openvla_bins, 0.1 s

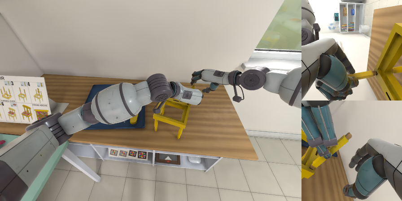R 271 -79 696, -13 29 95, -78 -62 8, 51, tips 21 22 154, 30 93 155, 6 94 154. L 207 -26 642, 34 -13 93, -92 -24 30, 3, tips 23 -41 154, 24 -72 155, 9 -55 81. Base. Head 6 46. Camera 686, 0 -69 -72

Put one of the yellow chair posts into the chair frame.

128 128 128 128 128 128 109 128 128 128 128 128 128 128 128 128 128 129 129 128 128 128 0 128 128 128 128 128 128 128 128 128 128 128 128 128 128
